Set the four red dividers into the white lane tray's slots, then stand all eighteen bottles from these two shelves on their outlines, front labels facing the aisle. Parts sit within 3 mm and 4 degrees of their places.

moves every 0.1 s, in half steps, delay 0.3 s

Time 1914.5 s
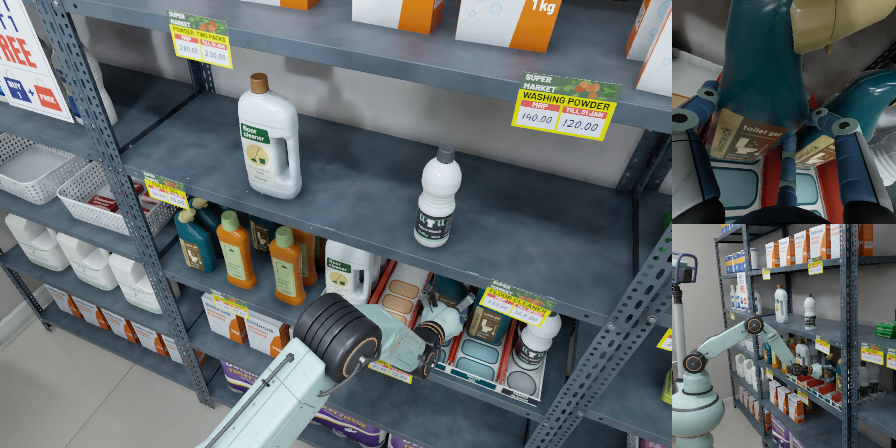C543 R571735437556526579581501442073t500421645i517521648m480520647e497650355

hold
R502496498
R502490498
R502490500
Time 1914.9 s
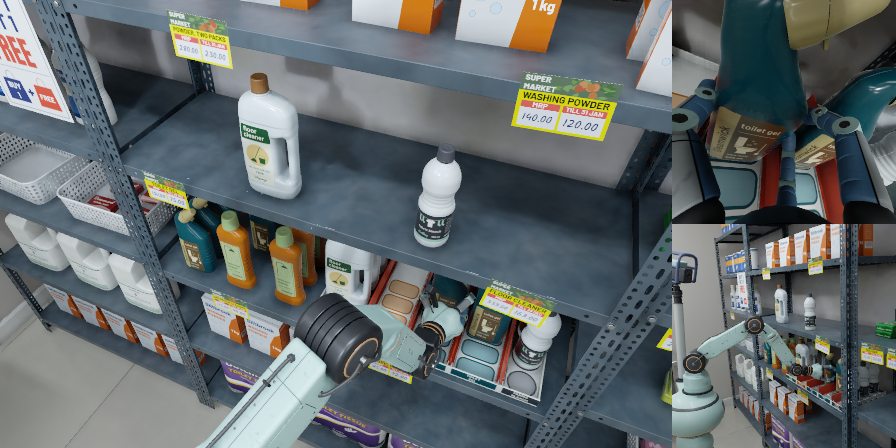C543 R572736437556526579581500442073t500418644i518518647m481518647e497651354

hold
R498494500
hold
hold
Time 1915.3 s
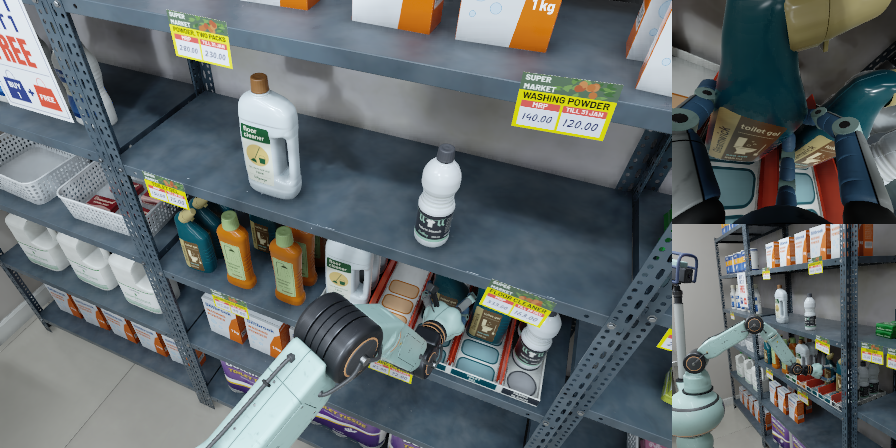C543 R572735437556526578581500442073t500419644i517518647m480518647e497650354

hold
hold
R498496498
R497492494500500500500
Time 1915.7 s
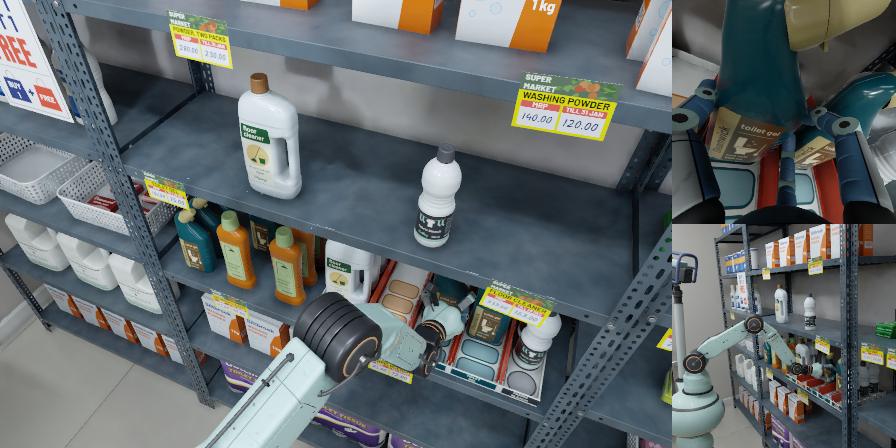C543 R572734437556526578581499442073t500419644i517519647m480518647e496649354

R493486489500500498500
R488482483500500498500
R485476472
R482472464
R482472460
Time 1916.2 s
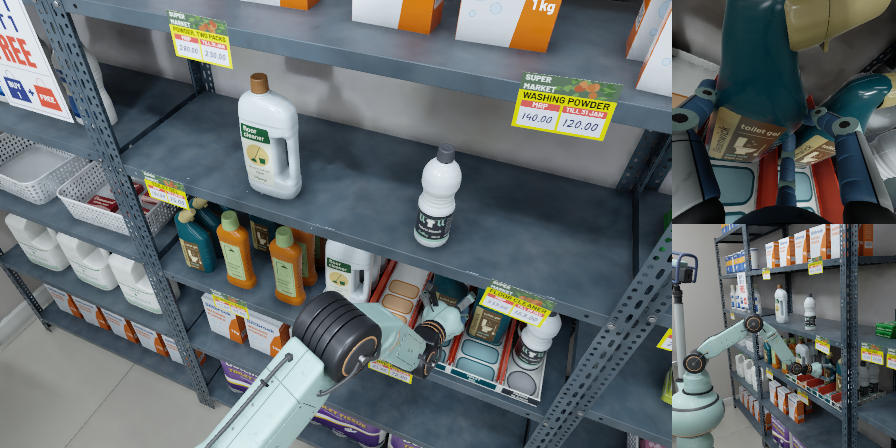C543 R571733436557526578581499442073t500419644i517519647m480518647e496648353

R480472458
R479472455
R475472455500498500500
R463468454
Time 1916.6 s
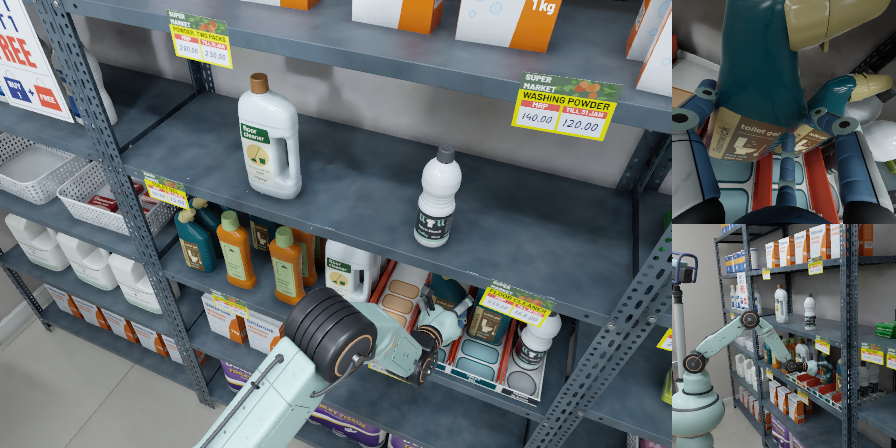C543 R568729430557526578581498442073t500419644i517519647m480518647e494641349

R451464450
R442458445
R436454441500498502500
R434448440500496502500
